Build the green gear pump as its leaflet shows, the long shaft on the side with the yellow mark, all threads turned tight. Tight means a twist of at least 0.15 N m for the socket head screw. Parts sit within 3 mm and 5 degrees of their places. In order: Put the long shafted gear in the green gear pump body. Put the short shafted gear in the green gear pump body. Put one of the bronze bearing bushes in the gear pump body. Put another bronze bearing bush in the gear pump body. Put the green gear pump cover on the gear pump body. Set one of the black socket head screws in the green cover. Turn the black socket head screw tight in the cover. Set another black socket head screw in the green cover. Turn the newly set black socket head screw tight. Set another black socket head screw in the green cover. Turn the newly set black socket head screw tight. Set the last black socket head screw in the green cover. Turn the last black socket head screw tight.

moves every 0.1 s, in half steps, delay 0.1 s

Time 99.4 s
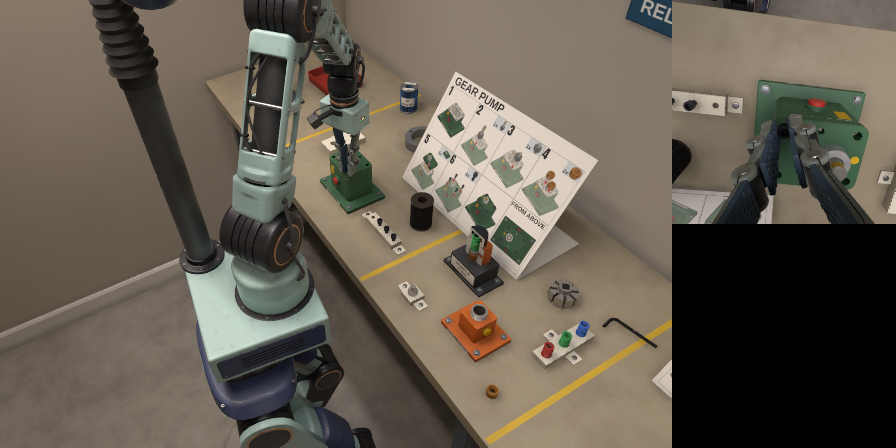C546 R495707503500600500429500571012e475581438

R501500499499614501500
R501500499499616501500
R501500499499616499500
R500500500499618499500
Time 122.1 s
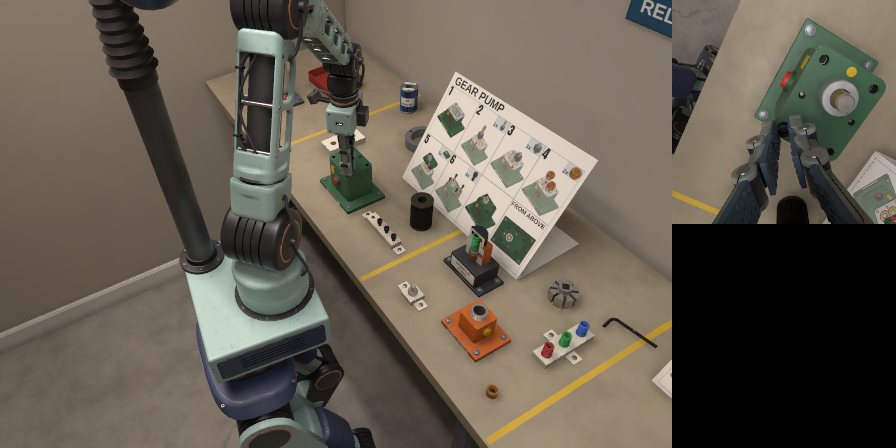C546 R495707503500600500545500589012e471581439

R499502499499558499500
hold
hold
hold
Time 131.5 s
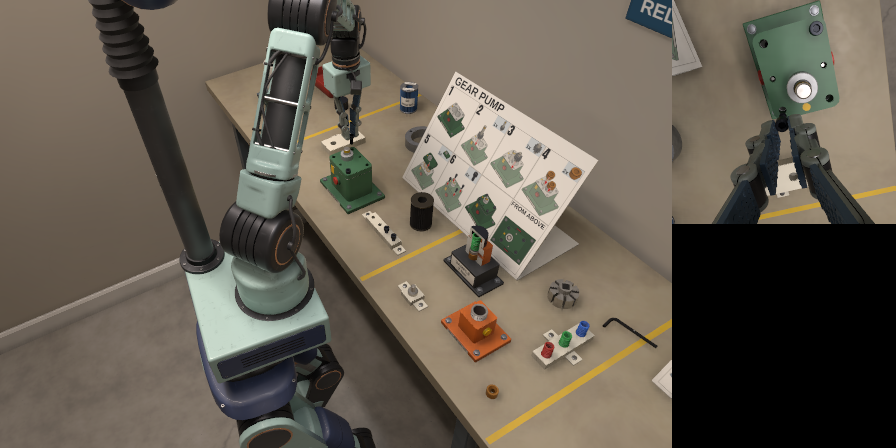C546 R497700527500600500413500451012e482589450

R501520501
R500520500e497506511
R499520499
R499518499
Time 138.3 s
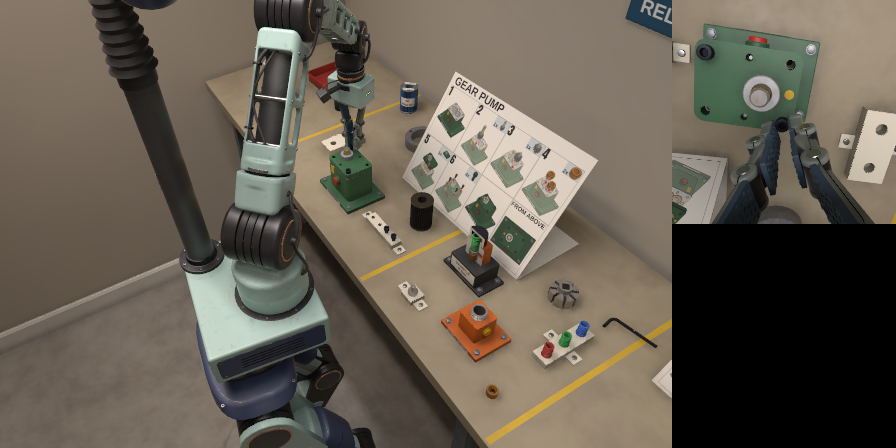C546 R499707527499600500435500576012e474591456

R504500496500568497500
hold
R503500500
R503500500500500500500
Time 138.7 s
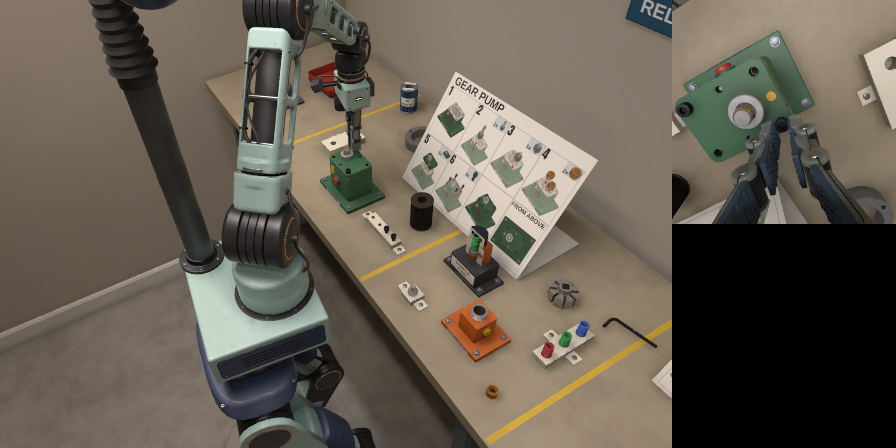C546 R499707526500600500471500596012e472590456

hold
hold
R503500500500498500510
R503500500500498500507
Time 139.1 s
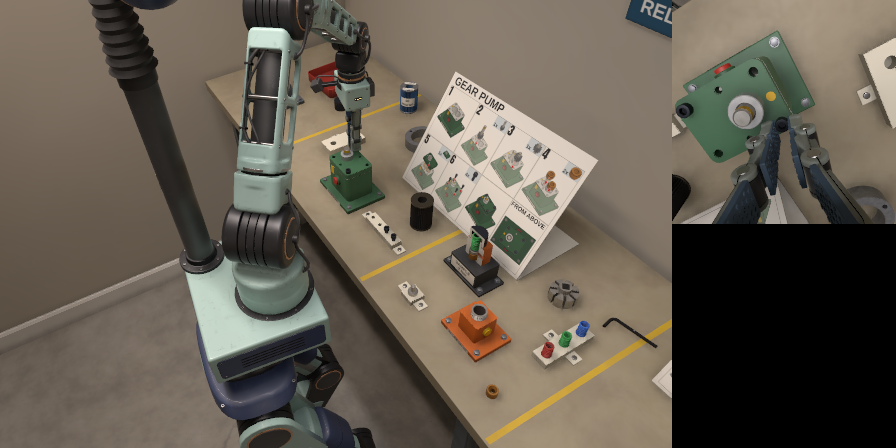C546 R499707526500600500472500596012e472590456

hold
hold
R499500501500490500500
R497500503500450500500e503502500
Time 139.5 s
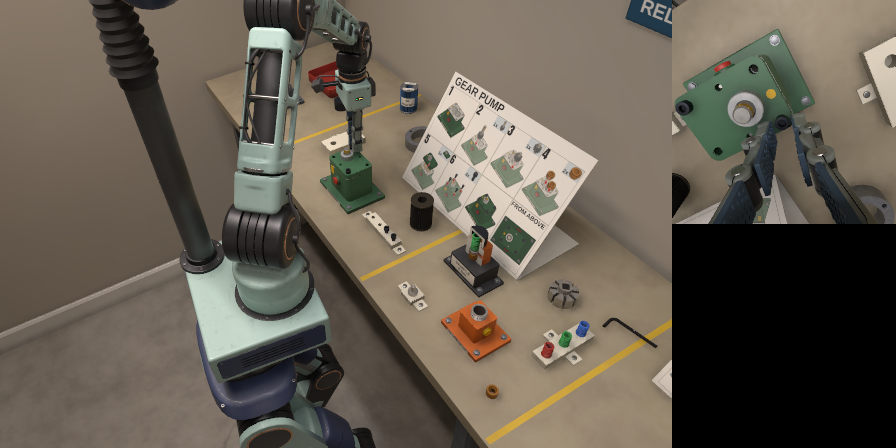C546 R499707526500600500471500596019e472590456

R496500504500406500500
R494500506500386500500
R496500504501384499500
R494500503500380500500
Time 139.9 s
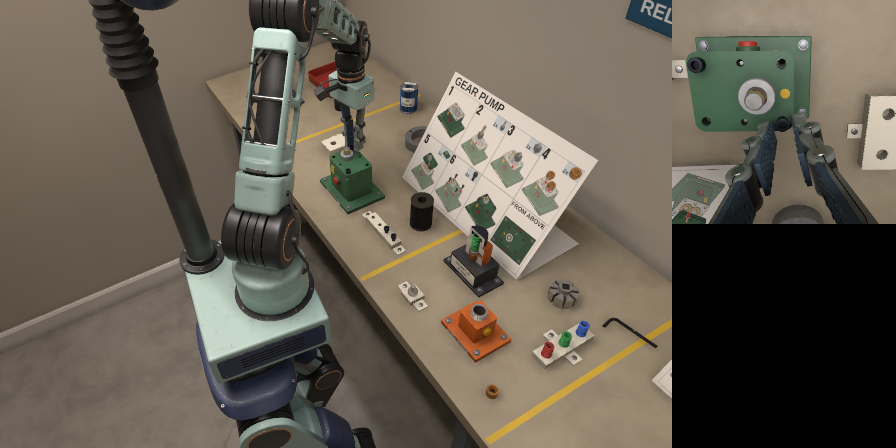C546 R499707527500600500423500564019e475591456

R493500502500382500500
R493500502501382501500
R493500499501392501481
R496500499500434500500
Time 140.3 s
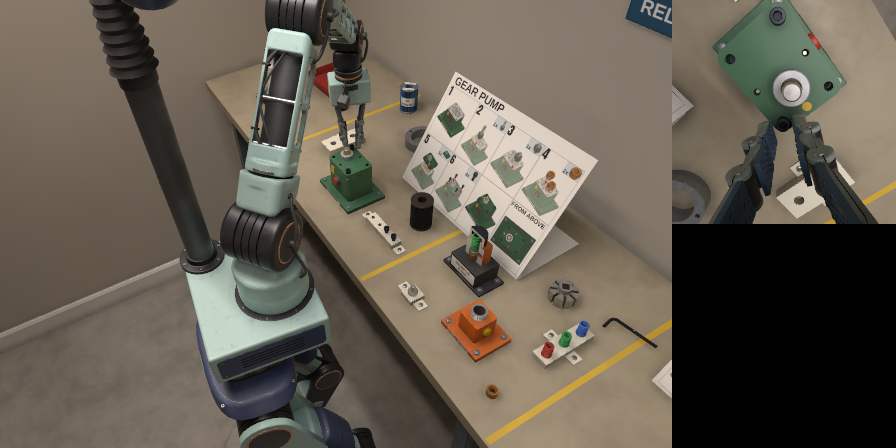C546 R497707527500600500402500478019e481591454

hold
R501500501500496500500
hold
hold
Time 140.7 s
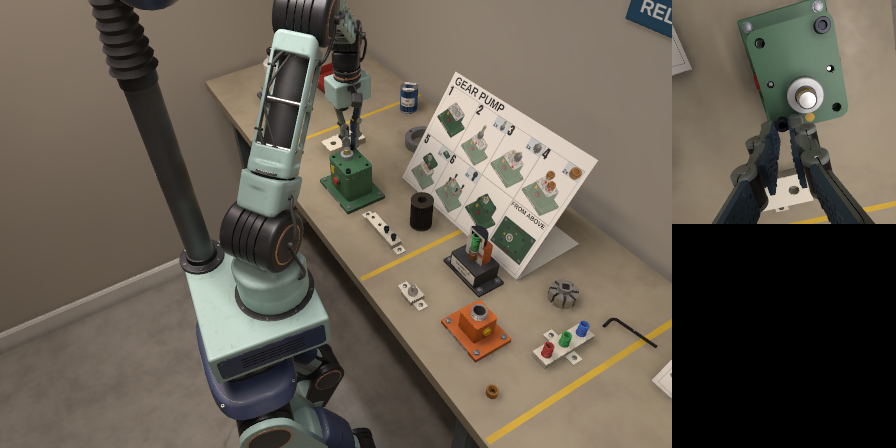C546 R497707527500600500413500450012e483591453

R503500500500510500500
R504500501500550500500
R507500501500594500500
R508500500500616500500
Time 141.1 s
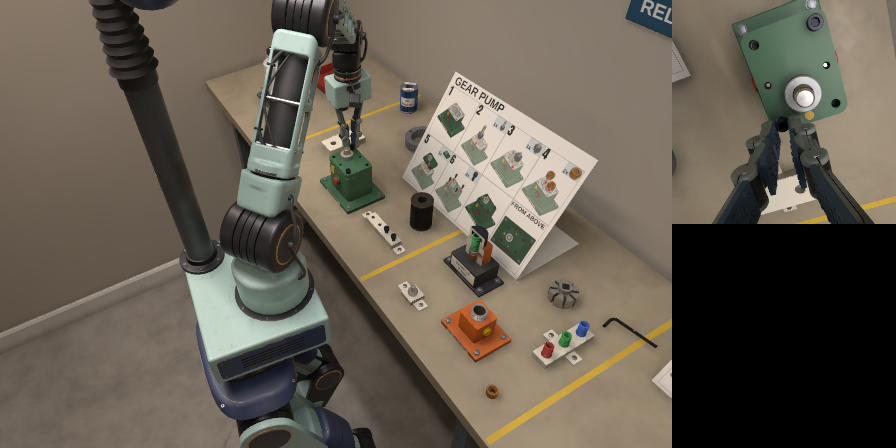C546 R497707527500600500407500465011e482591454

R508500500499618499500
R508500497499618499500
R507500496500618500500
R507500496500616500500
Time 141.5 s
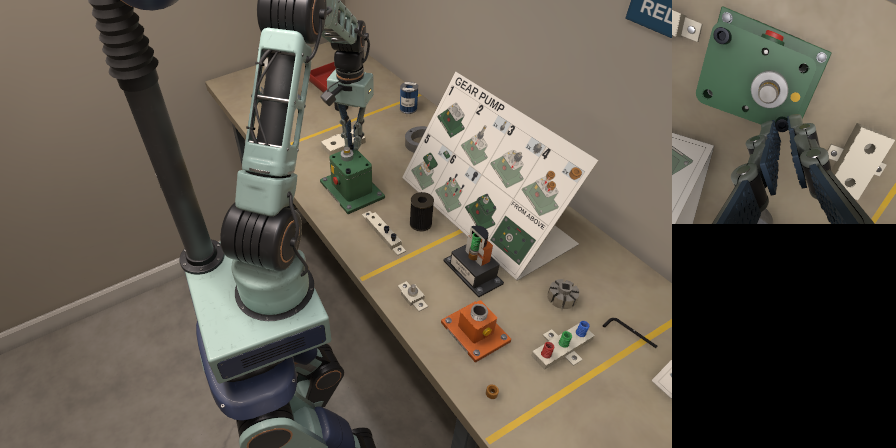C546 R498707527500600500414500551011e476591455

R506500494499610499510
R503500497499568499507
R501500499500524500500
R500502500500504500500
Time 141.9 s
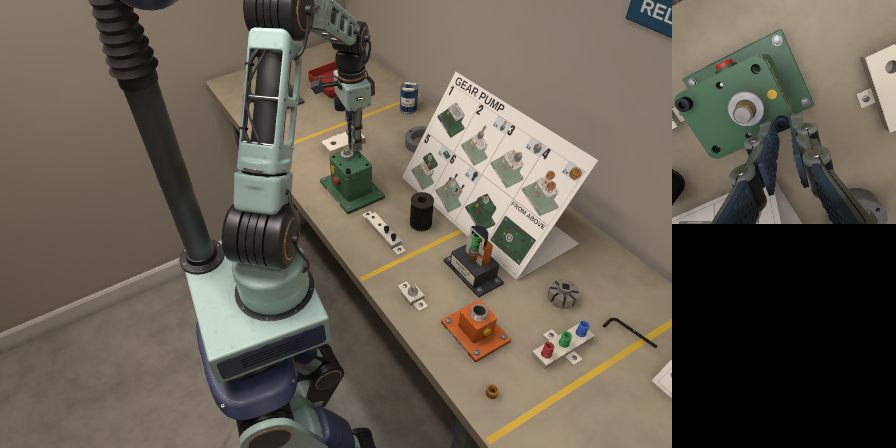C546 R499707526500600500469500595018e472590456

R500500500500492500500
R499500501500450500500
R497500503500406500500e514500500
R494500506500386500500
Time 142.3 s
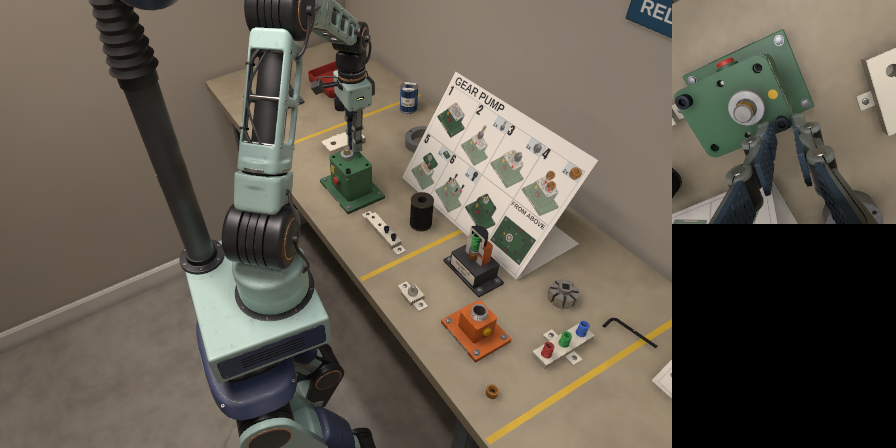C546 R499707526500600500456500590018e473590456

R492500506500382500500
R494500503500382500500
R496500501500384500500
R494500500501384501500
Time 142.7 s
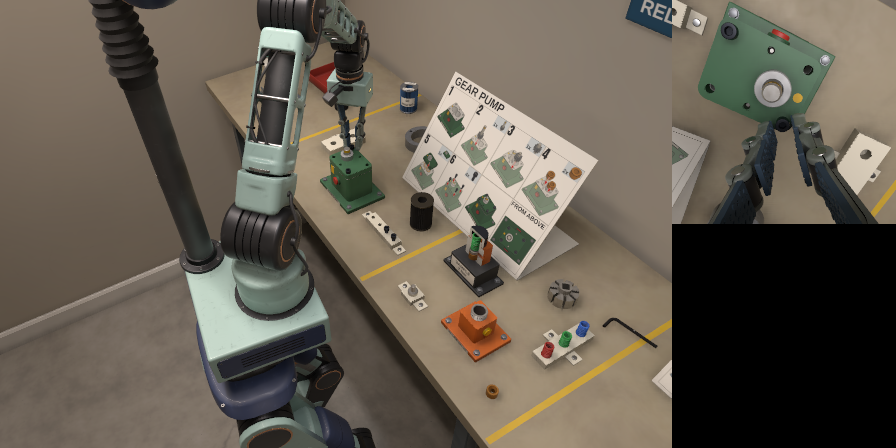C546 R498707527500600500403500523018e478591455

R493500499501390501481
R496500499500434500500
R497500500500476500500
hold
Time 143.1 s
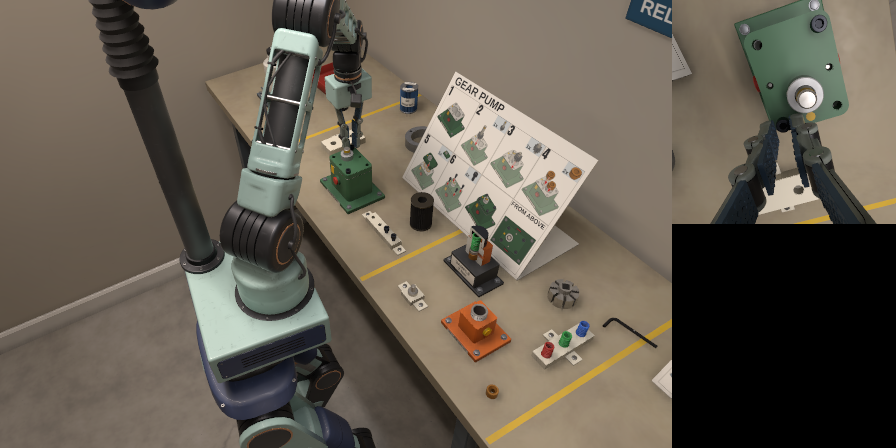C546 R497707527500600500412500452012e483591454

hold
hold
R501500501500508500500
R504500501500550500500
